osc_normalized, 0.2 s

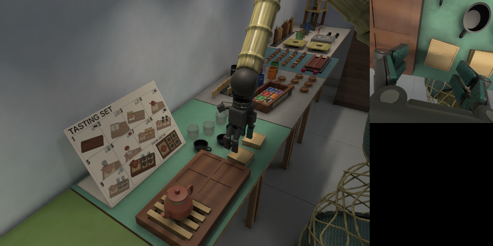R 623 18 855, 1 1 -100, -53 -85 -1, 89. Camera 679 811 1460, 14 -82 -56, -99 -14 -4

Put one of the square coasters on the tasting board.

[-0.066, -0.100, -0.169, 0.002, 0.002, -0.010, -0.60]
